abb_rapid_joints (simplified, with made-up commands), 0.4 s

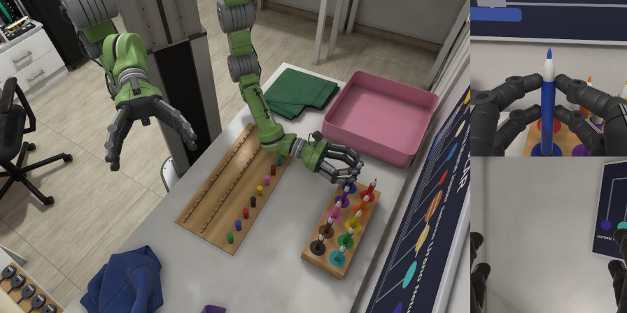R joints -9 -32 58 122 140 84 68, 534 -192 1185, 97 -11 -21, 9 99 -10, 126, tips 18 -74 147, 18 74 147, -18 74 147, -18 -74 147. L joints -10 -7 13 83 79 52 -15, 621 277 895, 83 56 -4, 56 -83 0, 10, tips 18 12 146, 18 -13 146, -18 -13 146, -18 12 146. Torso joints 689. Base. Camera 942 -183 1634, -57 21 -80, 43 90 -7
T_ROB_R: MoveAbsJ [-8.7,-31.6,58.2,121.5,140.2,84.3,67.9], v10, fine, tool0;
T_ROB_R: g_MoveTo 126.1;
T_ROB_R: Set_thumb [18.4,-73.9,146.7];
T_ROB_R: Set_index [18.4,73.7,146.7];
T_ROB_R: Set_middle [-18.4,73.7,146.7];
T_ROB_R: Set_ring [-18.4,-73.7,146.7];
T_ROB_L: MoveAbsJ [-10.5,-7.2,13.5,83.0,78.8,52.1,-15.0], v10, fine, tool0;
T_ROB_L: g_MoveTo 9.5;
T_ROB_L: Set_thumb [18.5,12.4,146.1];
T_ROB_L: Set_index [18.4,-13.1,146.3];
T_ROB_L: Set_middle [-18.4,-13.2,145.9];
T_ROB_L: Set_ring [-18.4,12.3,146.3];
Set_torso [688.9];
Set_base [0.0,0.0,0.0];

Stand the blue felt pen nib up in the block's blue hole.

T_ROB_R: MoveAbsJ [-8.6,-31.6,58.2,121.4,140.3,84.3,67.9], v10, fine, tool0;
T_ROB_R: Set_ring [-18.4,-73.6,146.7];
T_ROB_L: MoveAbsJ [-10.2,-6.1,12.2,81.4,76.4,51.7,-11.8], v30, fine, tool0;
T_ROB_L: g_MoveTo 0.0;
T_ROB_L: Set_thumb [18.5,1.8,141.2];
T_ROB_L: Set_index [18.4,3.4,139.3];
T_ROB_L: Set_middle [-18.4,1.8,139.2];
T_ROB_L: Set_ring [-18.4,-3.7,138.8];
Set_base [-0.1,-0.1,0.0];
